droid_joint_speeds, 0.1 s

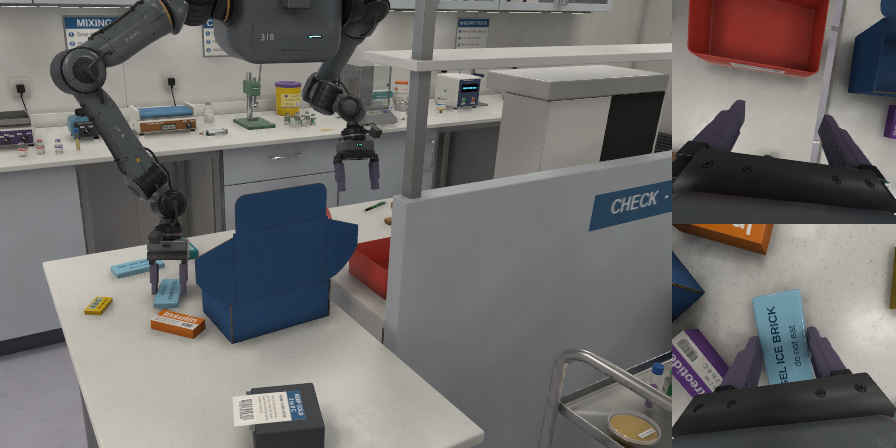R joints 37 62 -120 98 9 -41 -61, 232 -393 20, 32 -13 -94, -37 -93 0, 58. L joints -40 -5 -34 135 69 -59 129, 236 129 225, 37 -6 -93, 0 -100 7, 94. Torso joints 728. Base. Camera 1613 -672 725, -82 44 -36, 46 89 3

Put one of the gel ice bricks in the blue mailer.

[0.00, 0.00, 0.00, 0.00, 0.00, 0.00, 0.00, 0.50, 0.00, 0.00, 0.00, 0.00, 0.00, 0.00, 0.00, 0.00, 0.000, 0.000, 0.000, 0.00]
